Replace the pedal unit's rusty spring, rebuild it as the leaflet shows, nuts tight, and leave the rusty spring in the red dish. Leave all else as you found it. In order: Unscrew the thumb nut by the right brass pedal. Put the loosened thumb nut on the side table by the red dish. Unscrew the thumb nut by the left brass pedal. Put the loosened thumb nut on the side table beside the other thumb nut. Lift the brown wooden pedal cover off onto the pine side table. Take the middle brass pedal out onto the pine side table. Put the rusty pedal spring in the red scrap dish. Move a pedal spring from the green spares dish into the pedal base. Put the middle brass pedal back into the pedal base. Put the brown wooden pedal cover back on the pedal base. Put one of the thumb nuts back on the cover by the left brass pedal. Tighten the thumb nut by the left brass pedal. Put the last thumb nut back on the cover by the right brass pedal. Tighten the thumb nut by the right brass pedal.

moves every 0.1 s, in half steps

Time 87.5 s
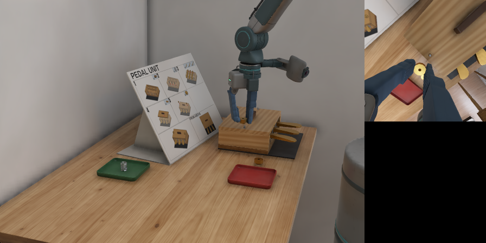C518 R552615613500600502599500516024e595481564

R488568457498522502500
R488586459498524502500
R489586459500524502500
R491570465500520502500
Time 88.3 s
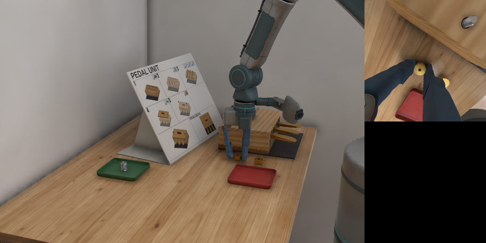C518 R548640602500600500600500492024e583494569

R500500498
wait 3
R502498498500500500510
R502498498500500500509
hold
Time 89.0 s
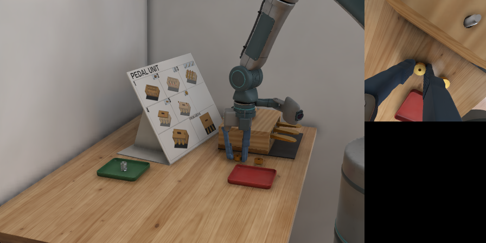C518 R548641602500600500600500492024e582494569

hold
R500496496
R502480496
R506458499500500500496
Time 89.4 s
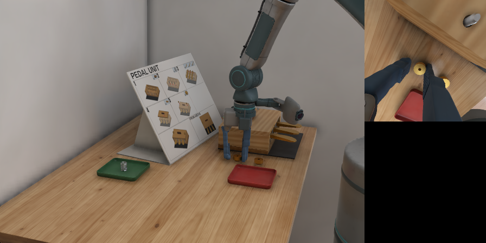C518 R548640602500600500600500492033e583493569

R509432511500504500500
R510416523500508500500
R513410537500512500500
R516414546500512500500
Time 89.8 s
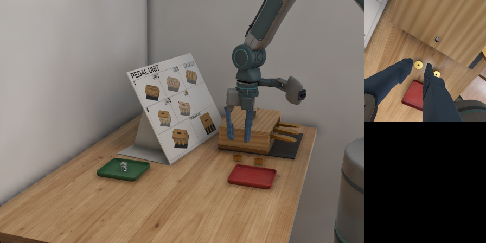C518 R550624606500600500599500487029e591484565

R516432548500510500500
R516452548500508500500
R521472560500510500500
R527482579502512500500
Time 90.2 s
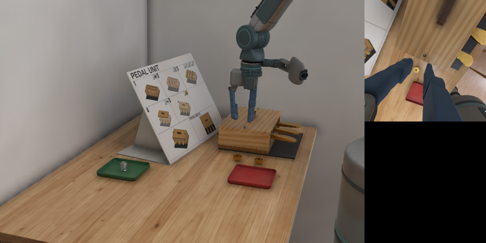C518 R553613618499600500598501480029e597482566

R532488591502512500500
R534488595500512500500
R534488593500512500500
R531488585502510498500
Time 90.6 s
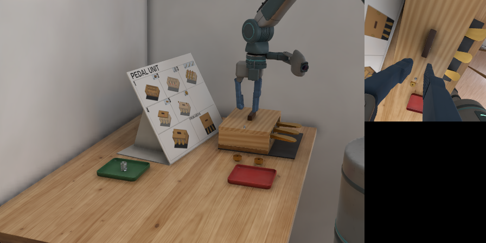C518 R560611638499600499596501471029e601487576

R523490562502508498500
R515492539502506500500
R506496519
hold
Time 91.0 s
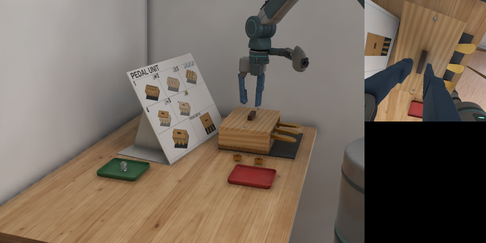C518 R563610648500600500594500467029e602491581

hold
hold
hold
hold
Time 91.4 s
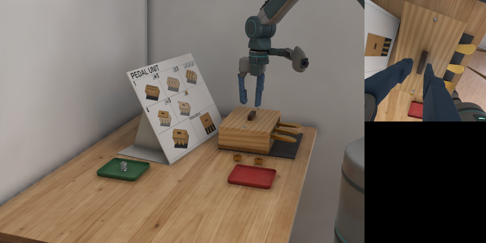C518 R563610648500600500594500467029e602491581

R502518496
R502538496500498498500
R502548498
R500540500
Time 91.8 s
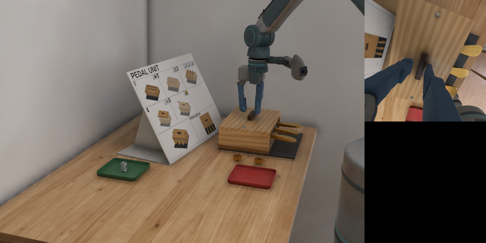C518 R563617648501600500595499468029e601494583

R500524498
R498508498
hold
hold
R500496498500500500479
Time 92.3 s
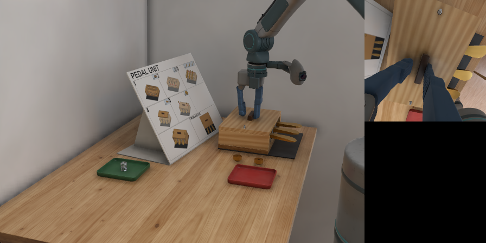C518 R563620649501600500595500468029e600496584

hold
hold
hold
hold
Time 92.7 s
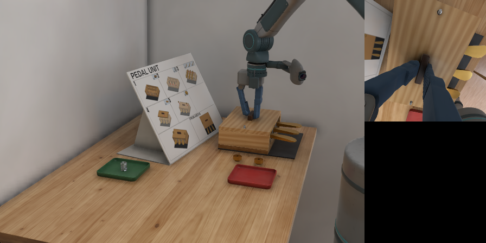C518 R563620649501600500595499468015e600496585

hold
hold
hold
R500474498
R501450494
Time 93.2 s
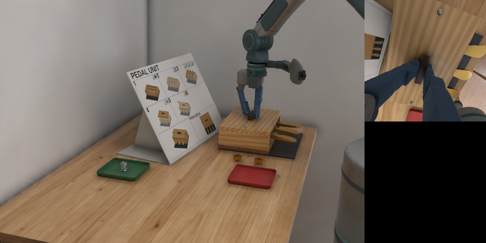C518 R563619649501600500595499468015e600496584

R494442475502510500500
R484456452500520500500
R472470425500530500500
R468482407500534500500
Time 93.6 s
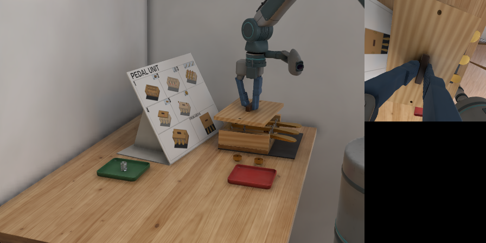C518 R560610640501600501590500455015e600488576

R465490397500536500500
R465494397498536502500
R465496399498536502500
R465496399498536502500
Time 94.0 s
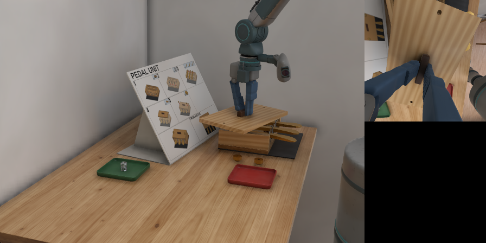C518 R553610621501600501576500435015e597481565

R463496396498536502500
R463496394498536502500
R465498397498536502500
R465502397498536500500
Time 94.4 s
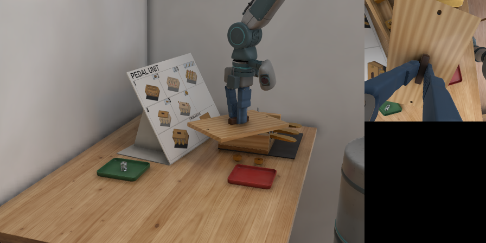C518 R544610597500600501553500415015e593476554

R465506397498536500500
R463510396500538502500
R465516399500538502500
R464520401498536502500
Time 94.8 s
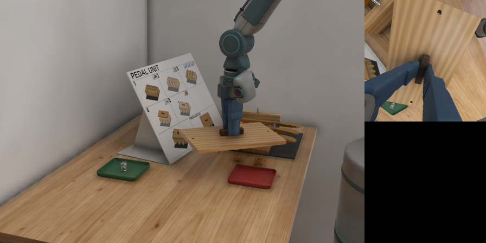C518 R537613576500600501527501404015e588475545

R464526401498536502500
R464528401500536502500
R466532401500536502500
R466532403498536502500
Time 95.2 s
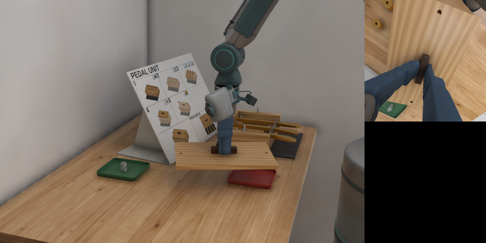C518 R529619555500600501500501400015e581478536

R466534405498536502500
R468538407500536502500
R473544421500532502500
R479548442500526502500
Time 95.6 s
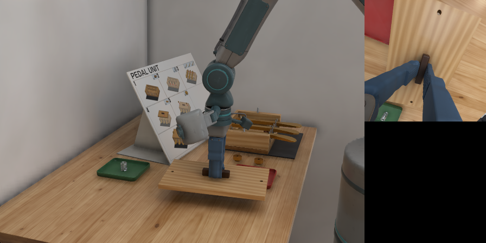C518 R523627538500600501477501403015e572483527

R489544469498516502500
R497538490
R502526500
R502516502
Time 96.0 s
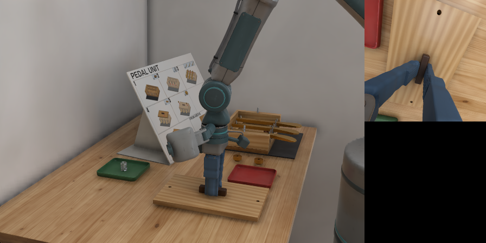C518 R521637532500600500468500405015e566489525

R502506500
hold
hold
R502496500500500500500
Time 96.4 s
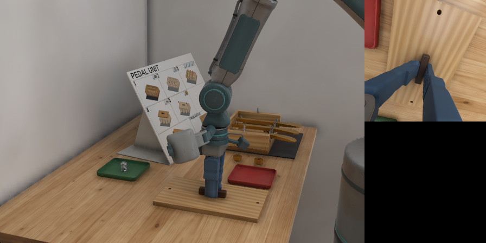C518 R521638532499600500468500405015e565489526

hold
hold
hold
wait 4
R502498500500500500514
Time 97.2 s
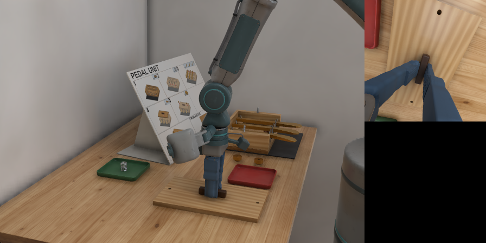C518 R521638532499600500468499405015e565489526

hold
hold
hold
R502492500
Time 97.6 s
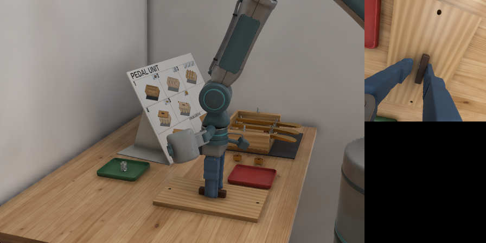C518 R521638532499600500468499405029e565489526

R502476498502500500500
R504458500502500500496
R512450519
R522450544498500500500
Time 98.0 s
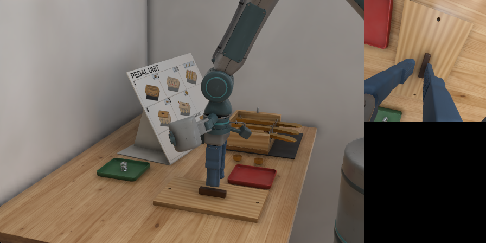C518 R522629535499600500468500405025e570485526

R532458571496500502500
R541468588494500501500
R546474596
R546476598496500500500
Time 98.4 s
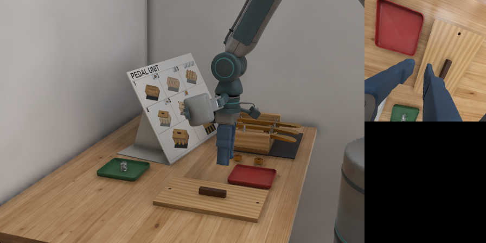C518 R529623551498600497468496405025e579479536

R548476596496500500500
R546476596496500500500
R546476596498500500500
R546476596498500500500
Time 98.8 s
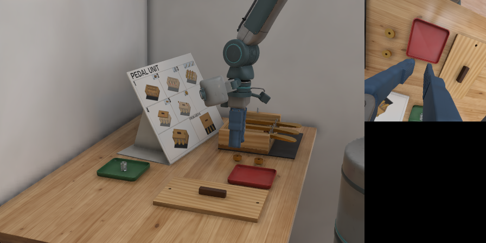C518 R540618574497600493468492406025e587477547

R546476596498500500500
R546476596498500500500
R544478594496500500500
R544480594496500500500
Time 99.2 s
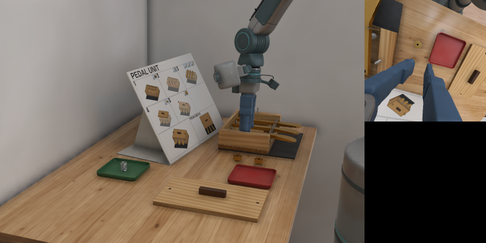C518 R549614595496599489468488406025e594477557

R546482596498500500500
R546488596498500500500
R546500596498500502500
R546512596496500502500
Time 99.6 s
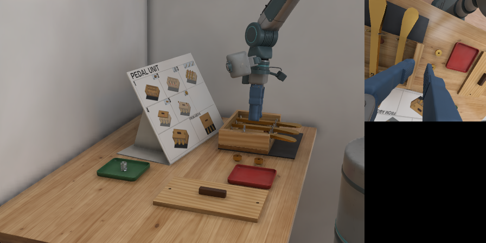C518 R559613616495599486469485406025e600481568

R544518594
R544522592498500500500
R541522586498500500500
R537520578498500500500
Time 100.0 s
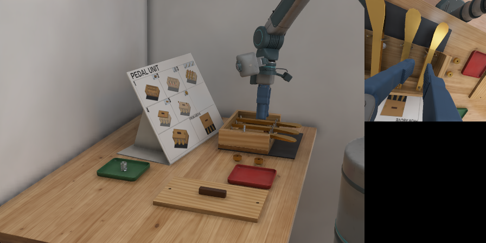C518 R567618636495598483469482407025e604491582

R527514557
R519508534500502500500
R509502513
hold
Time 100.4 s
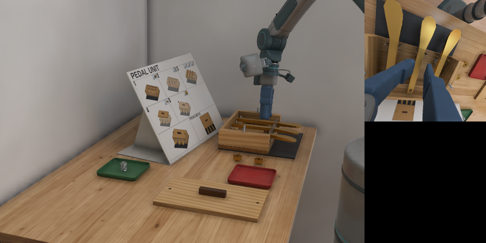C518 R571620642494598482468481407025e606496588

R500498498
hold
R500502498
R500522498
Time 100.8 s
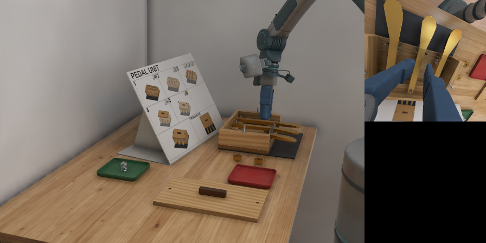C518 R570621643495598482468481407025e606497588

R500540498502500502500
R500544498
R502536498
R502520500
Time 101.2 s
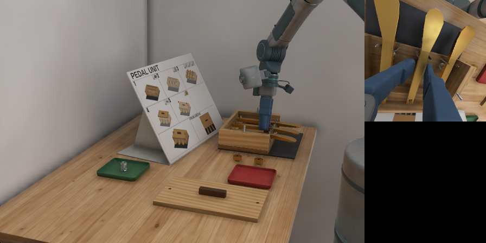C518 R570629643494598482468481407025e604501591

R502506502
hold
hold
R502496498500500500484
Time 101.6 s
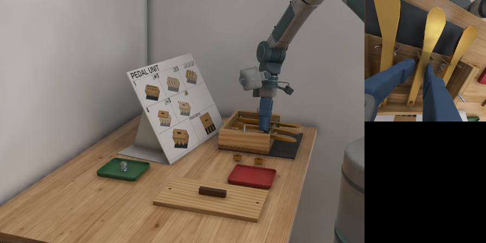C518 R570630643494598483468481407025e604502591

hold
hold
hold
hold
hold
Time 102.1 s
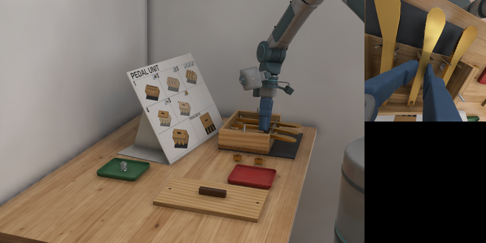C518 R571630643494598482468481407017e604502591

R502484498
R500470498
R500452498
R499442492500496500500
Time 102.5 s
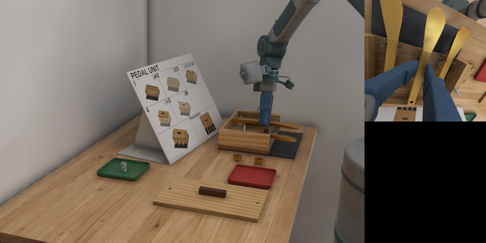C518 R571625643494598482468481407017e605499590

R486440477500482500500
R468448457500466500500
R448462433500452498500
R435472416500446498500
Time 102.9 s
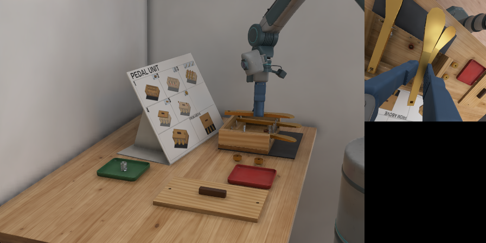C518 R564615635498598482490482402017e602492582

R430480408500442498500
R430482410498442500500
R430486410498442500500
R430490410500442500500
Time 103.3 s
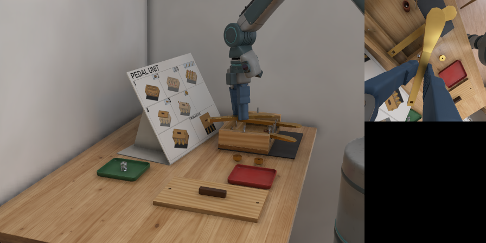C518 R547613614507598483537482409017e592489572

R428494409500442500500
R429498412498444500500
R437508420498448500500
R446522429500452500500
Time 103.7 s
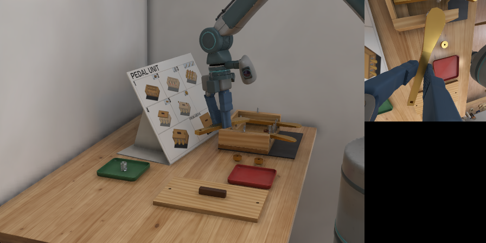C518 R533614597514598487570481431017e582489561

R460550448500452500500
R475576468500450500500
R487592483500450502500
R495588490500454502500
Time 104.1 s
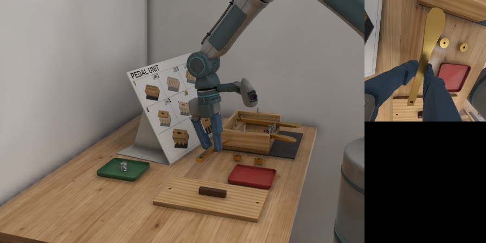C518 R528631591518598493590481461017e572497559

R501566494502472500500
R500542496
R500522498
R500514498500500502500
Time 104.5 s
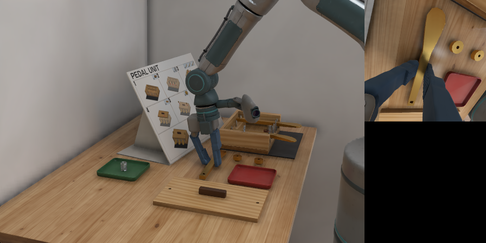C518 R528640590518598495593481468017e567504561

hold
hold
R502502498500500500510
R502502498500500500508
hold
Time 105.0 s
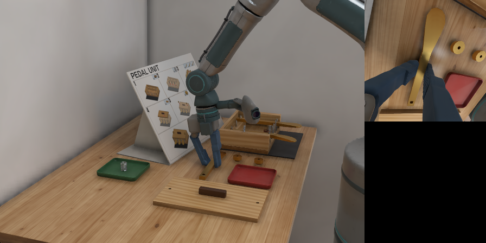C518 R527641590518598495593481468017e567505561

hold
hold
R502494498
R504484496
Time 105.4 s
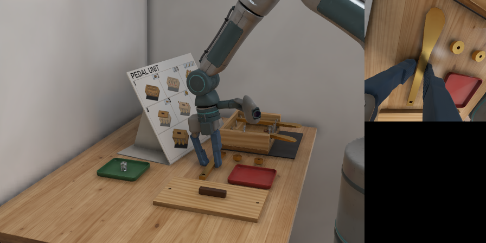C518 R528641590518598495593482469025e567504561

R504468496
R506454501500504500503
R517440515502524502500
R533432535504546504500
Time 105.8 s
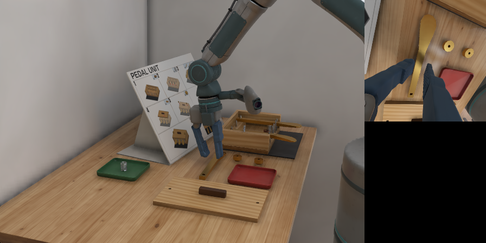C518 R529632591517598494591482462028e571498560

R547430556503560506500
R558434569503566506500
R564438576505570506500
R568444578505570506500
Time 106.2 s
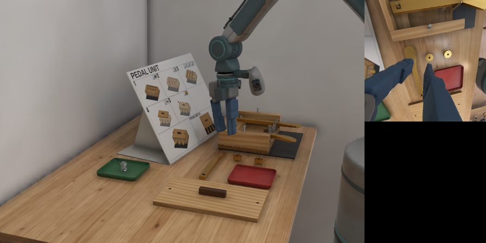C518 R539620604509599491569487429028e585489565

R569460582508570505500
R573478587508570503500
R573498589508570501500
R575510589510568501500
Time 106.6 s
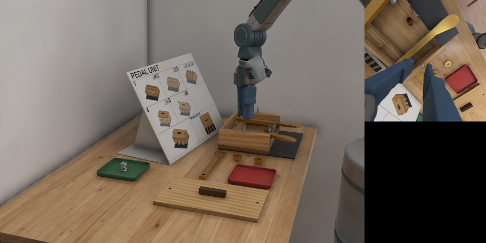C518 R555614624501600494518494402028e597486572

R573520585510566501500
R566524576510562501500
R549520558508546499500
R533512537506530499500
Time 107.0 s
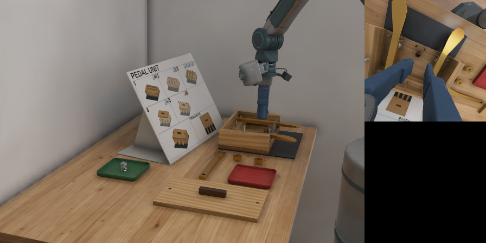C518 R569619641499600499474499403028e603490580

R517504515504514498500
R506500503
hold
hold
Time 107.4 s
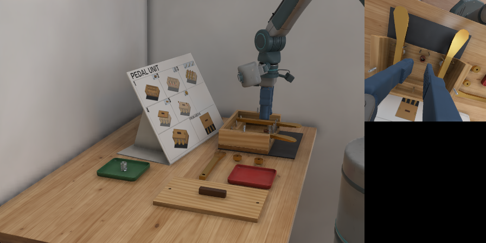C518 R571620643500600501468501405028e604490582

R500498498500500500500
hold
R502502498
R502512496
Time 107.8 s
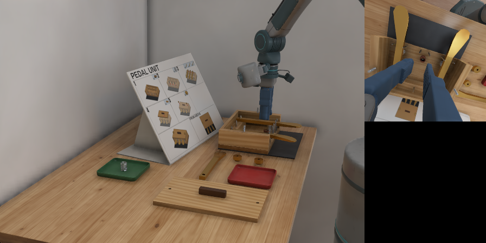C518 R571620643500600500468500405028e604491582

R502524496
R502530496498500500500
R502532496
R502530498
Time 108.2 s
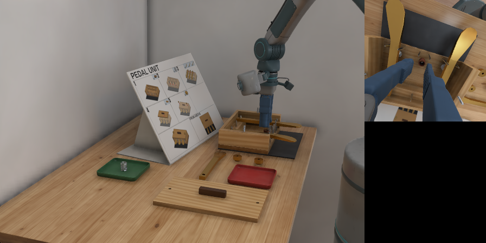C518 R571627643500600499468499405028e603494585

R500528498
R500526498
R500526496
R500522496
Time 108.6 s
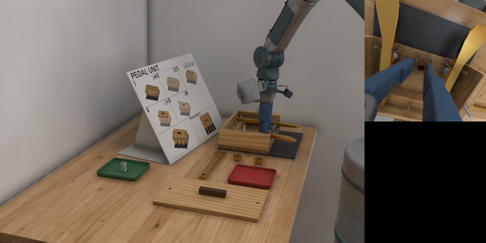C518 R571633643500600499468499405028e601498587

R502516498
R502508502
R502502502
R502498500
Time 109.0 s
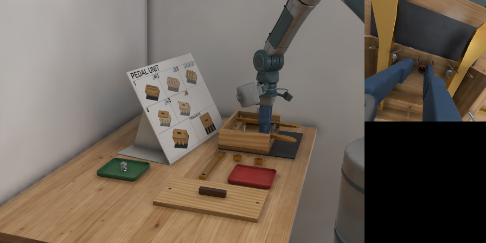C518 R571636644500600499468499405028e601500588

hold
R502496498500500500484
hold
hold
